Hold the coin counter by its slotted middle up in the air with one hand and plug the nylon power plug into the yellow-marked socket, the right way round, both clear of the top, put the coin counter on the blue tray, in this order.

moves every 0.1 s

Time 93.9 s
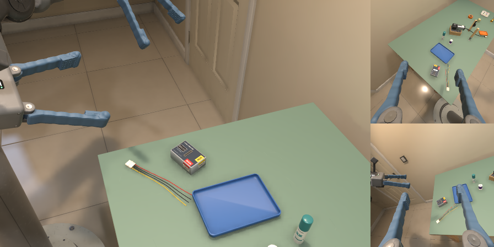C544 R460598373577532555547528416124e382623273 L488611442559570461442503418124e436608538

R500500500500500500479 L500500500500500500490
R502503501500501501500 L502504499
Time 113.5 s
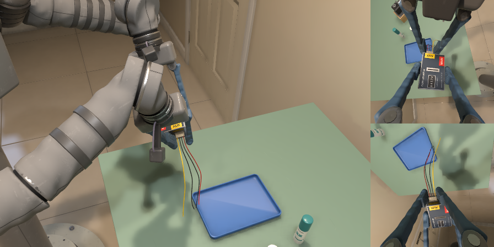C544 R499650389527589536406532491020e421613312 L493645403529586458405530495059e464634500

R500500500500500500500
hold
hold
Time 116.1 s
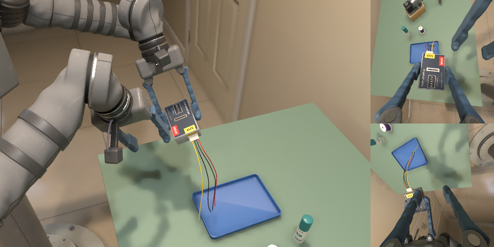C544 R479640380528589536406533491057e412608295 L501645398537584460407530478059e466635494

R437492493 L547502472490465498500e510511456
R446494495500499502503 L548504473490463497500e509511453
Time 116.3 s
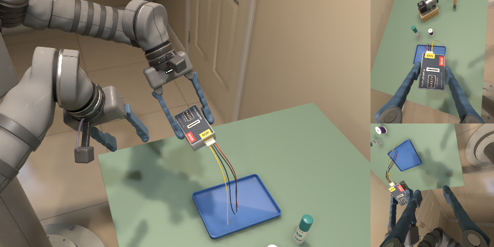C544 R468638379528589535406533492057e407606289 L509645393544582464413529459059e468637486

R460496496 L546507476490462497500e507510454
R472497498 L543510479490461497500e505510454
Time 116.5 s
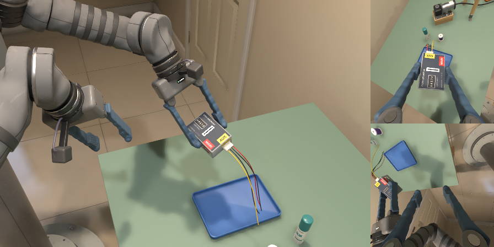C544 R462638378528589536406533492057e404605286 L515646390550580468422527444059e470638479

R484499499 L538514482489461497500e502512456
L534517485489461497500e499512457
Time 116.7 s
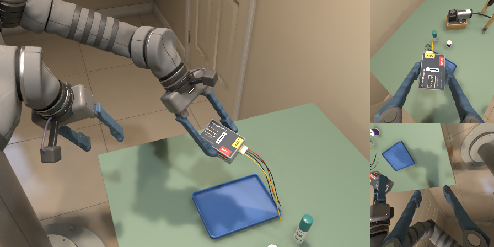C544 R458637378527589536406532491059e403604284 L522648387557578476436524427059e470640471

R498500500 L529521488489461497500e496514457
L525525490490462497500
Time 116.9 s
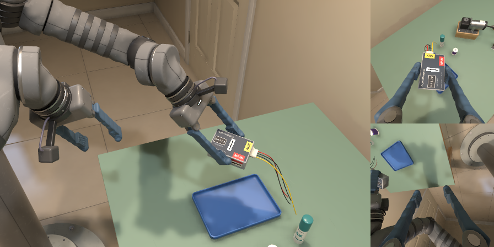C544 R457637378527590536406532491060e402604284 L529652384564576487459519410059e470642464

R500500500500500500500 L520529492490462497500
L515532494490462497500
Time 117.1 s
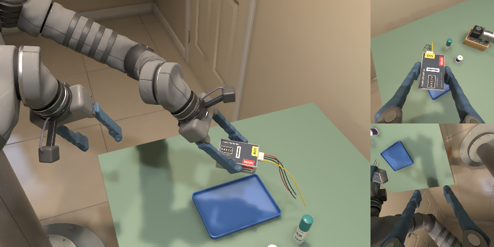C544 R457637378526590536406531491060e403604284 L532655382566575494475515404059e469644456

L510536495490464497500
L506540496491467497500
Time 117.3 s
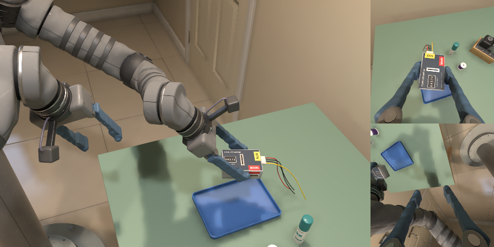C544 R457637378527590536406532491060e402604284 L535662381567574507502508400059e467646450

L504543496493473498500
L502545497495479498500
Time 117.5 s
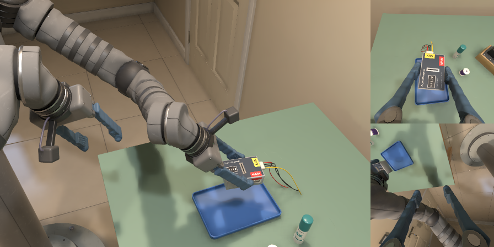C544 R457637378527590536406532491060e403604284 L536669380566574515519503402059e465649444

L501547498497486499500
L500548500498492499500
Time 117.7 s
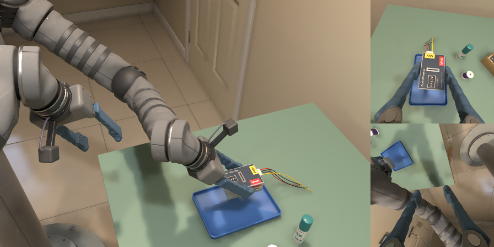C544 R457637378527590536406532491060e402604284 L536677380564574520529501404059e463651441

L499545500
L499541500
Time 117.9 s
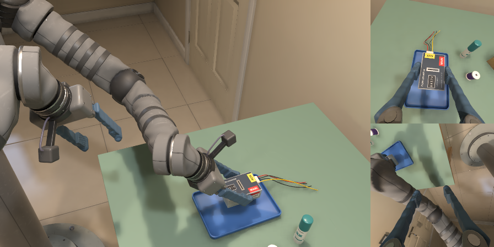C544 R457637378527590536406532491060e402604284 L536683380564574522531501405059e461652441

L499534500
L500526500
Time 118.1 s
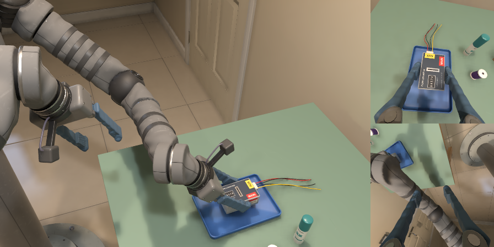C544 R457637378527590536406532491060e402604284 L536691380564574522532500405059e461653442

L500517500
L500511500
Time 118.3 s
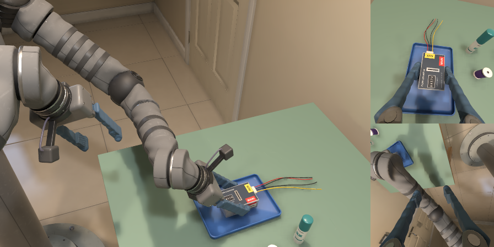C544 R457637378527590536406532491060e402604284 L536695380564574522532500405059e460654442

hold
hold
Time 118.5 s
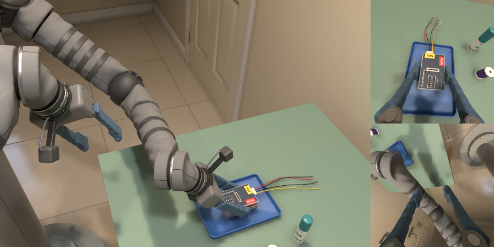C544 R457637378527590536406532491060e402604284 L536696380564574521532500405059e460654442

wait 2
L500500500
L500502500
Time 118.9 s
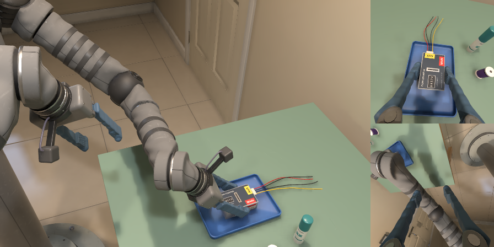C544 R457637378527590536406532491060e402604284 L536696380564574521532500405059e460654442

L500504500
L500505500
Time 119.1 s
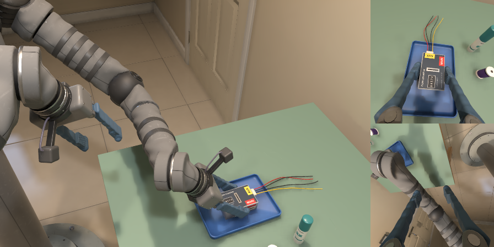C544 R457637378527590536406532491060e402604284 L536697380564574521532500405059e460654442

L500506500
L500500500
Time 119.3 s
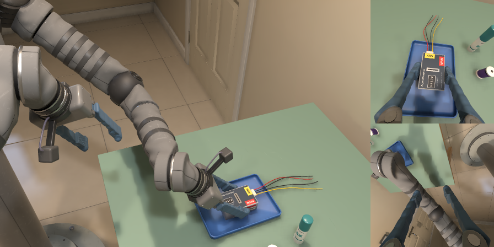C544 R457637378527590536406532491060e402604284 L536697380564574521531500405059e460654442

hold
hold
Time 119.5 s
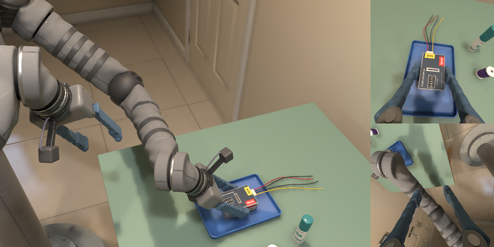C544 R457637378527590536406532491060e402604284 L536697380564574521531500405059e460654442

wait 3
L500500500500500500521
hold
hold
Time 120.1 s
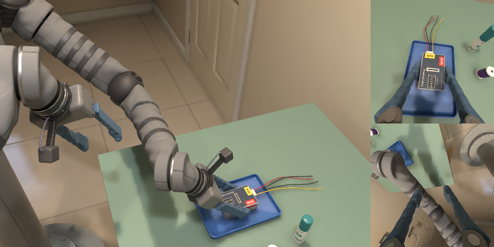C544 R457637378527590536406532491060e402604284 L536697380564574521532500405059e460654442

hold
hold
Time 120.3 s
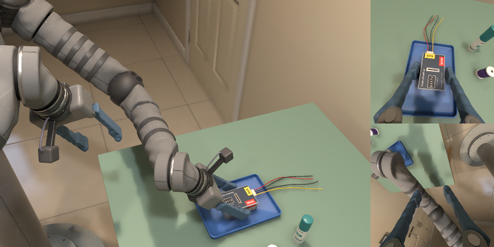C544 R457637378527590536406532491060e402604284 L536697380564574521532500405079e460654442

hold
hold
L498497500
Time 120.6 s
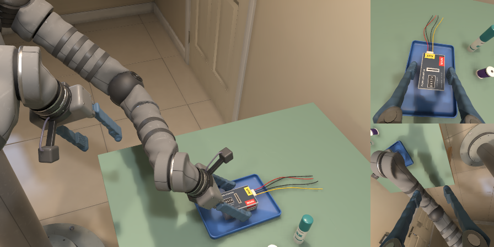C544 R457637378527590536406532491060e402604284 L536697380564574521532500405080e460654442

L497494499
L494487499500500500503
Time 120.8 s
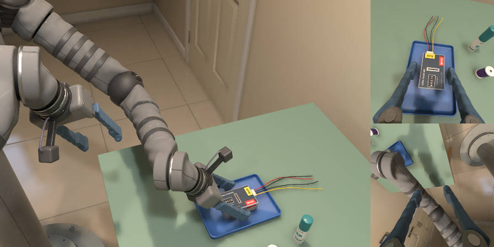C544 R457637378527590536406532491060e402604284 L535696380564574521531500405080e460655442

L492481497500500500505
L487471496
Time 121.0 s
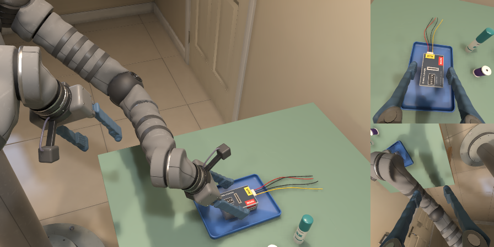C544 R457637378527590536406532491060e402604284 L534694380564574521531500405080e460655442

L483463494500500500510
L480455493
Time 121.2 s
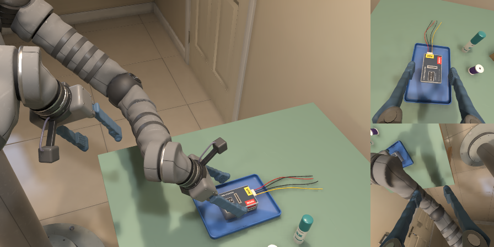C544 R457637378527590536406532491060e402604284 L531686378564574521531500405090e459655441

L479453493
L485464495e502494490
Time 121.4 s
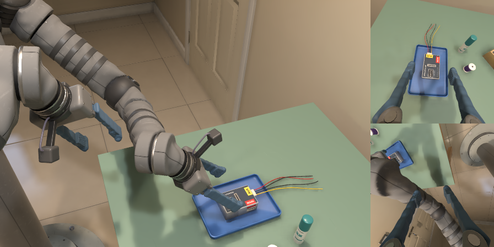C544 R457637378527590536406532491060e402604284 L528680377564574520531499405090e458656439

L491480497e513484501
Le522475511
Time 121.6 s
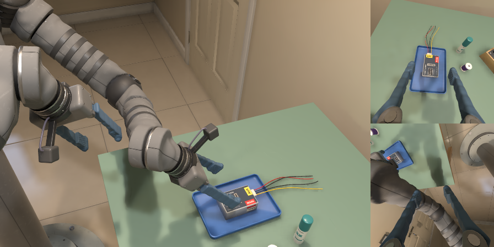C544 R457637378527590536406532491060e402604284 L526675377564574521531500405090e459654438

Le525470514
Le525467514
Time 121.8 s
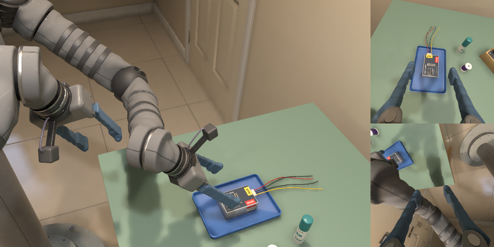C544 R457637378527590536406532491060e402604284 L526675376565573521531500405090e463650441

Le525464514
Le524461512
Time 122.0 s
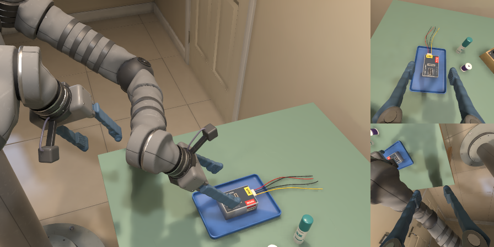C544 R457637378527590536406532491060e402604284 L526675376565573521531500405090e467644443

Le522459510
Le520458508
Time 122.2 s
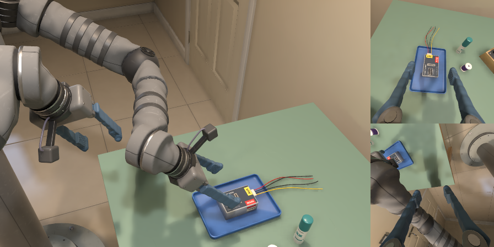C544 R457637378527590536406532491060e402604284 L526675376565573521531500405090e471637445

L500500501500500502503e518456506
L497492500e516456503
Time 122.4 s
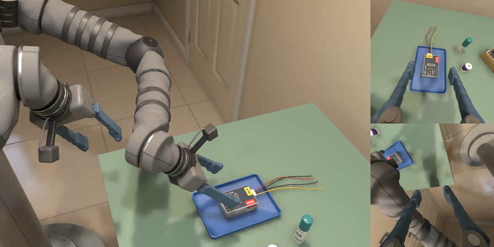C544 R457637378527590536406532491060e402604284 L526675376565573521531500405090e474630446

L492481499500500501505e511463501
L489476497
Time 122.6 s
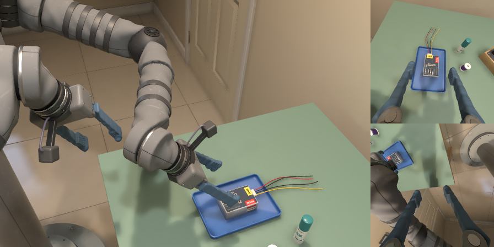C544 R457637378527590536406532491060e402604284 L525672376565573521531500405093e476623446

L490479497
L494487498
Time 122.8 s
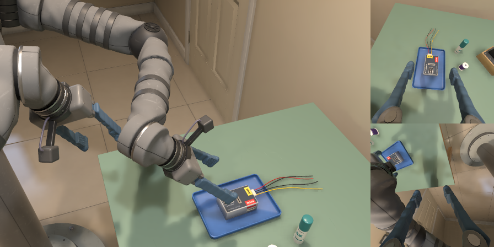C544 R457637378527590536406532491060e402604284 L523668376564574521531500405095e477620446

hold
hold
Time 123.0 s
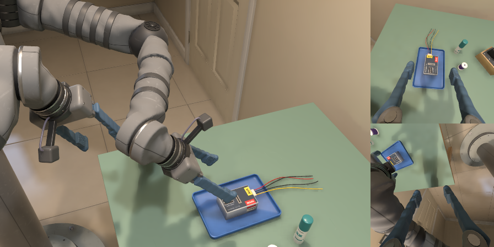C544 R457637378527590536406532491060e402604284 L523667376564574521531500405095e477619446

hold
hold
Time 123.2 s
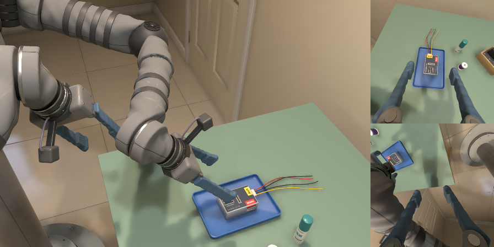C544 R457637378527590536406532491060e402604284 L523667376564574521531500405095e477619446

hold
hold
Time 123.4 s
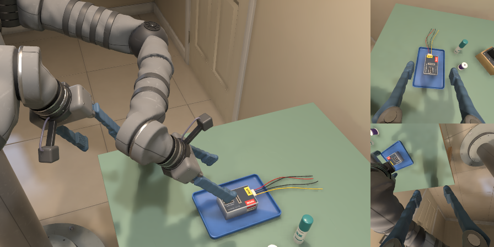C544 R457637378527590536406532491060e402604284 L523667376564574521531500405095e477619445

hold
hold
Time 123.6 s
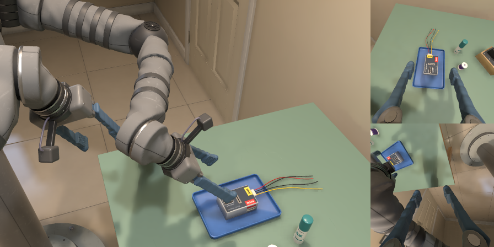C544 R457637378527590536406532491060e402604284 L523667376564574521531500405095e477619445

hold
hold
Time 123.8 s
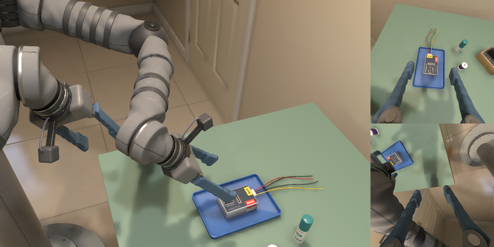C544 R457637378527590536406532491060e402604284 L523667376564574521531500405095e477619445

done
